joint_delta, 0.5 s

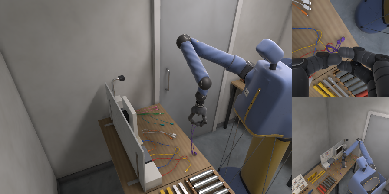R joints 115 18 -108 129 -67 11 39, 528 24 305, 0 1 -100, -94 33 0, 0, tips 0 -9 159, 15 5 160, -15 5 160. Torso joints 793. Base. Camera 974 1208 1389, -4 -83 -56, -100 7 -3

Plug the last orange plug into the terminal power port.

R434540423422521427367500t500508495i500495497m500494497
